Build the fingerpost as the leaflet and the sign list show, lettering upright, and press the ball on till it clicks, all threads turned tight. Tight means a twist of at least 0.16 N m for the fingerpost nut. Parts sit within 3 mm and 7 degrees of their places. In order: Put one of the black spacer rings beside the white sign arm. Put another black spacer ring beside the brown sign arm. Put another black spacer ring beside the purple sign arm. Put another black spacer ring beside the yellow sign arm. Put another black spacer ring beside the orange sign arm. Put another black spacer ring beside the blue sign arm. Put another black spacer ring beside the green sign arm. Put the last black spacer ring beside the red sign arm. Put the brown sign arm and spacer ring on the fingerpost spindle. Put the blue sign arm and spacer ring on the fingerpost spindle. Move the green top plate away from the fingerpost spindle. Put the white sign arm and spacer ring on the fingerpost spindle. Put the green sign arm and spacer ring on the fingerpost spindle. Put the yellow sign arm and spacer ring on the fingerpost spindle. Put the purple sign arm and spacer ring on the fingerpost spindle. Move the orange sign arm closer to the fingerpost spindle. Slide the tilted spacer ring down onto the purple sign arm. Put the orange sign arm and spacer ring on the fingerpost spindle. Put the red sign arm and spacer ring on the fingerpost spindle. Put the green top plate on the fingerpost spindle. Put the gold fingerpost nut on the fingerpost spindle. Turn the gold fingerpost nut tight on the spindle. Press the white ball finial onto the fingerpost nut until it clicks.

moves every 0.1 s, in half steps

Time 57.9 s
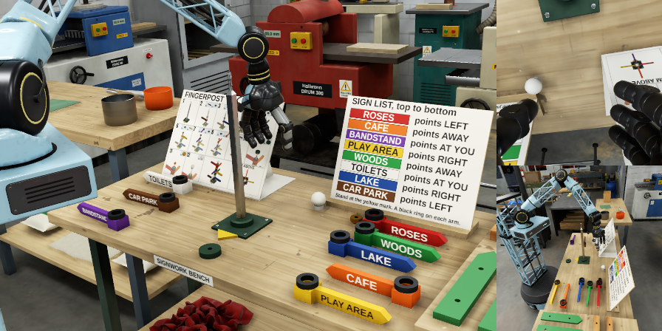C522 R504634630513599509441500581085t500440676i530548678m500548678r470549678e407499601

R396506541504552494500t500510500r500496500e382506521
R396510535503552492500t500510500
R394516530503550492500t500502500i500497500m500497500
R391520524502550493500i500499500m500499500r500499500
R393526517502552493500t500502500
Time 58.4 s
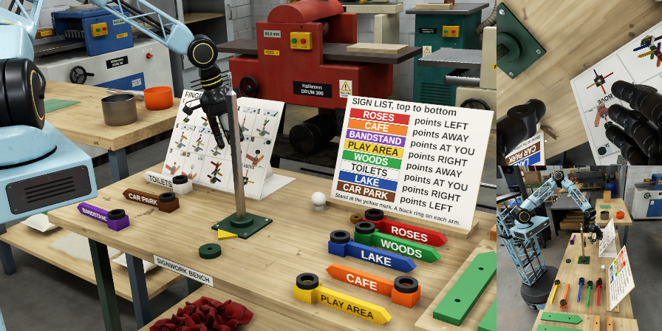C522 R476638637523597504485500599074t500448676i530545678m500545678r470546678e373504606

R390532514501552491500t500504500i500499500m500499500r500498500
R386540509499552492500t500512499i500495500m500495500r500495500
R383544502497552493500t500502500i500501500m500501500r500500501
R384550499497550493500t500501500i500501500r500501500
R385554496498546494500m500503500e390578480
